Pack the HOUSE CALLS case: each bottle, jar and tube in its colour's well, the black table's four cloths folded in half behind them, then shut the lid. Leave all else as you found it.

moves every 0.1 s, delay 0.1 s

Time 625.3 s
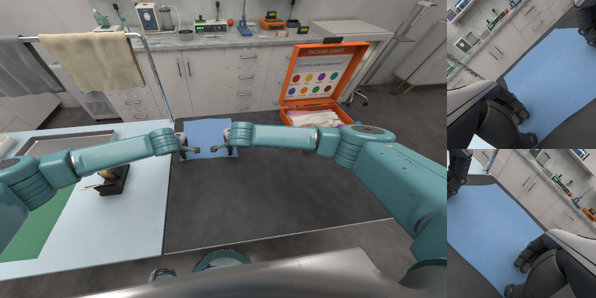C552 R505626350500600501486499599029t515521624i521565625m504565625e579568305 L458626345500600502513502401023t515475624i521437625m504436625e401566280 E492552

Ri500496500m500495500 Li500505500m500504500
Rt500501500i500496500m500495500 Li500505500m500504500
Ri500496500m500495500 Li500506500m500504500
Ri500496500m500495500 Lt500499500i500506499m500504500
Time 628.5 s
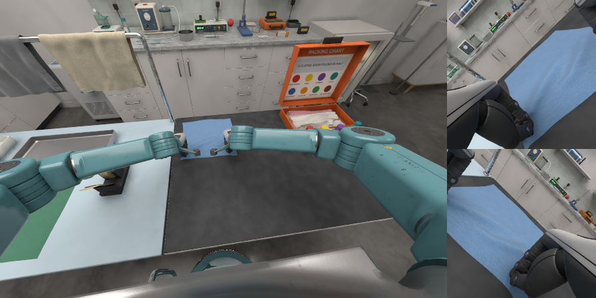C552 R505627350499600505486495599000t514538623i521543623m504542622e579569304 L458627345500600505513505401000t516462623i521455624m505455624e400567279 E492552

hold
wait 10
Rt504524490i498487493m501497498 Lt503477490i497514492m500506496
Rt503510496i500502499m499508501 Lt501491497i500498500m499494500
Rt501490501i501521503m499525504 Lt500510501i500479502m500482501
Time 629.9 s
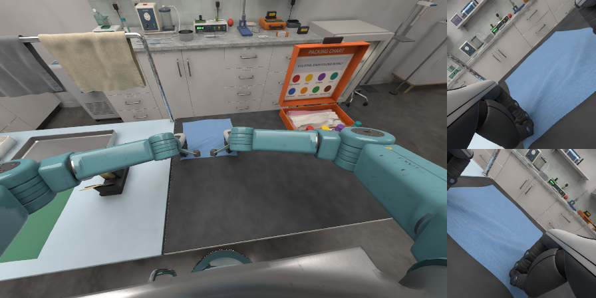C552 R505627349499600506487494599000t514538623i521544623m504542623e580569304 L458627345500600506513506401000t515462623i521455624m504455624e400567279 E492552

Rt501480502i501527502m499531505 Lt500520502i501471502m499474502
Rt501478501m501521501 Lt500524503i500475502m501479501
Rt500478501i499515499m501515499 Lt500524502i499477499m502479500
Rt500479501i499506500m501510499 Lt500524501i498485498m502485499
